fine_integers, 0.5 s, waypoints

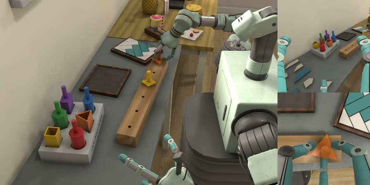R 298 -556 105, 46 -12 -88, -65 -73 -24, 37, tips 0 -27 146, 23 13 147, -23 13 147. L 344 260 302, 63 -77 -14, -69 -63 35, 142, tips 0 82 147, 71 -41 147, -71 -41 147. Base. Camera 332 760 943, 4 -77 -64, -100 -4 -2
29810,-55563,10512,-27609,11363,-7446,3715,0,-2673,14644,2290,1294,14650,-2320,1321,14679,34357,26043,30164,18646,-4954,13524,14210,0,8202,14656,7110,-4105,14652,-7110,-4105,14652,0,0,0

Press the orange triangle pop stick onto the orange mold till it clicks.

29706,-55714,10386,-27670,11267,-7232,2158,0,-1809,14644,1612,948,14655,-1507,843,14687,34318,26074,30160,18625,-4959,13546,14210,0,8202,14656,7109,-4105,14652,-7110,-4105,14652,11,6,3
